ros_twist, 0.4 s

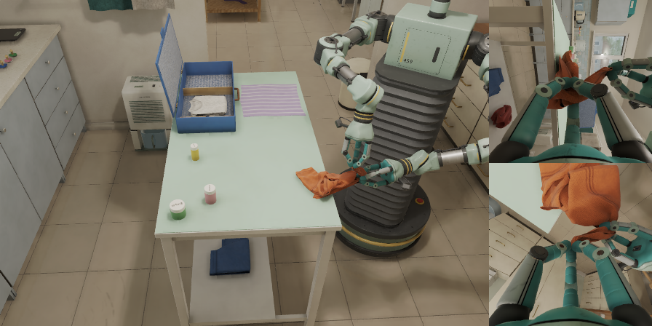R 664 -40 978, 32 9 -94, -63 76 -14, 0, tips 0 -7 147, 6 7 147, -6 5 147. L 618 -4 886, 77 -63 -5, 35 36 87, 1, tips 0 6 148, 4 -2 148, -14 0 152. Base. Camera 1697 186 1855, -63 -41 -66, -54 84 -1

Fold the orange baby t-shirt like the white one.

right_twist: {linear: {x: -0.001, y: -0.002, z: 0.004}, angular: {x: 0.00, y: 0.00, z: 0.00}}
right_gripper: {position: 0.046}
right_thumb: {thumb_x: 0.000, thumb_y: 0.000, thumb_z: 0.000}
right_index: {index_x: 0.000, index_y: 0.000, index_z: 0.000}
right_middle: {middle_x: 0.000, middle_y: 0.000, middle_z: 0.000}
left_twist: {linear: {x: -0.009, y: 0.009, z: -0.001}, angular: {x: 0.00, y: 0.00, z: 0.00}}
left_gripper: {position: 0.056}
left_thumb: {thumb_x: 0.000, thumb_y: 0.000, thumb_z: 0.000}
left_index: {index_x: 0.000, index_y: 0.000, index_z: 0.000}
left_middle: {middle_x: 0.000, middle_y: 0.000, middle_z: 0.000}
cmd_vel: {linear: {x: 0.000, y: 0.000}, angular: {z: 0.000}}
